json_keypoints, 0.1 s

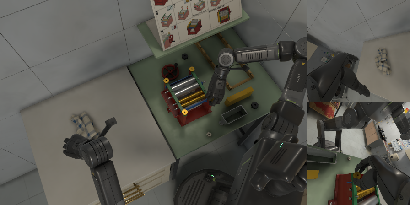R 277 -348 153, 19 8 -98, -37 93 0, 19, tips 15 29 124, 24 62 125, 6 64 125, -10 42 58, -21 41 52. L 596 152 387, 0 0 -100, -100 0 0, 96, tips 15 12 123, 21 -106 124, 4 -106 125, -13 -107 122, -28 -104 102. Base. Camera 241 254 1329, 22 -36 -91, -89 -45 -3
{"right": {"points": [254.6, -357.5, 270.0, 284.3, -366.4, 152.5, 270.0, -330.4, 152.5], "thumb": [14.8, 29.0, 124.1], "index": [24.1, 61.8, 125.3], "middle": [5.7, 63.7, 125.4], "ring": [-10.3, 42.1, 58.2], "little": [-21.4, 40.8, 52.4]}, "left": {"points": [596.0, 151.5, 507.1, 537.7, 151.7, 387.3, 653.7, 151.7, 387.0], "thumb": [15.1, 12.0, 123.1], "index": [21.1, -105.7, 124.2], "middle": [4.0, -106.2, 125.3], "ring": [-12.5, -106.9, 121.5], "little": [-28.1, -104.4, 102.2]}, "base": [0.0, 0.0, 0.000]}

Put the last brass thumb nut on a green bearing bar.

{"right": {"points": [253.4, -352.5, 268.8, 279.5, -359.3, 151.3, 274.4, -335.9, 151.2], "thumb": [15.9, 37.8, 121.3], "index": [23.8, 60.2, 124.8], "middle": [5.9, 58.1, 123.7], "ring": [-10.3, 42.6, 56.7], "little": [-21.0, 40.9, 52.2]}, "left": {"points": [596.0, 151.8, 507.1, 537.8, 151.8, 387.3, 653.8, 151.8, 387.0], "thumb": [15.0, 11.9, 123.1]}}
